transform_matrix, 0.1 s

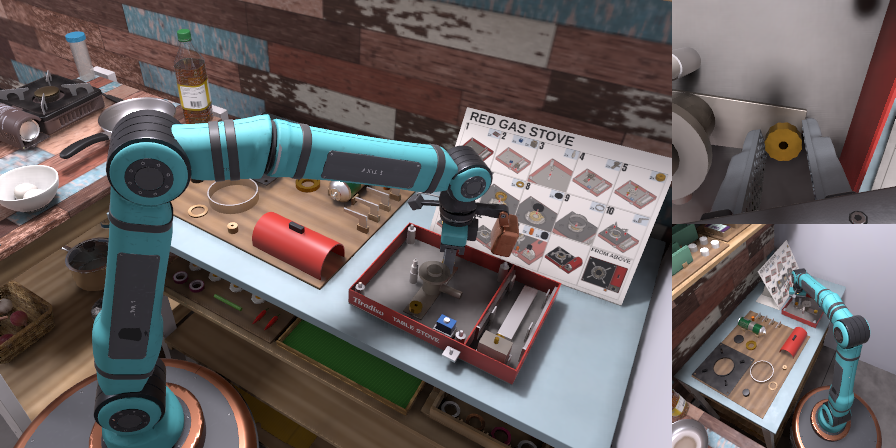R 651 -375 34, 0 0 -100, 84 54 0, 29. Camera -112 -799 830, 55 54 -64, 70 -71 0
matrix: -0.540 0.842 -0.001 0.651 0.842 0.540 0.002 -0.375 0.002 0.000 -1.000 0.034; gripper: 0.029

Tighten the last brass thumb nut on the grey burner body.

matrix: -0.020 1.000 -0.001 0.652 1.000 0.020 0.003 -0.375 0.003 -0.001 -1.000 0.034; gripper: 0.021
